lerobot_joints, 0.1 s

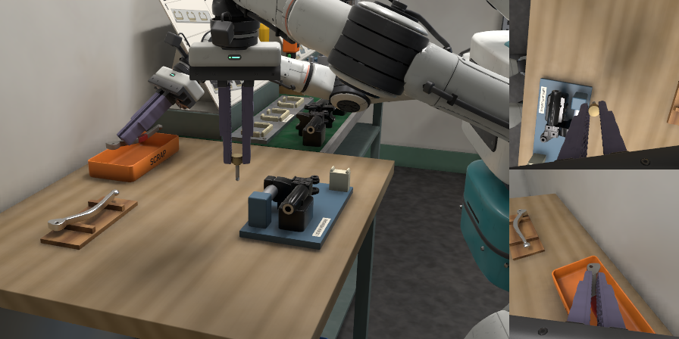R joints 72 31 -40 53 -101 63 -33, 761 -233 69, 62 51 -60, 63 -77 0, 8. L joints 115 11 -95 67 -68 100 151, 508 47 135, 0 0 -100, 100 7 0, 16. Torso joints 205. Base. Camera 398 969 455, 8 -93 -35, -100 -9 0
{"right_j1.pos": 71.7, "right_j2.pos": 31.0, "right_j3.pos": -40.5, "right_j4.pos": 53.1, "right_j5.pos": -100.9, "right_j6.pos": 63.2, "right_j7.pos": -33.1, "right_grip.pos": 7, "left_j1.pos": 114.8, "left_j2.pos": 11.4, "left_j3.pos": -94.7, "left_j4.pos": 67.2, "left_j5.pos": -67.6, "left_j6.pos": 99.7, "left_j7.pos": 150.5, "left_grip.pos": 13, "t1.pos": 204.9, "forward.pos": 0.0, "left.pos": 0.0, "turn_left.pos": 0.0}

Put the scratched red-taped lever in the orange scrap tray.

{"right_j1.pos": 71.6, "right_j2.pos": 31.3, "right_j3.pos": -40.5, "right_j4.pos": 53.7, "right_j5.pos": -101.0, "right_j6.pos": 63.3, "right_j7.pos": -32.7, "right_grip.pos": 0, "left_j1.pos": 114.9, "left_j2.pos": 11.5, "left_j3.pos": -94.6, "left_j4.pos": 67.7, "left_j5.pos": -67.5, "left_j6.pos": 99.7, "left_j7.pos": 150.8, "left_grip.pos": 7, "t1.pos": 205.0, "forward.pos": 12.7, "left.pos": 0.0, "turn_left.pos": 0.0}
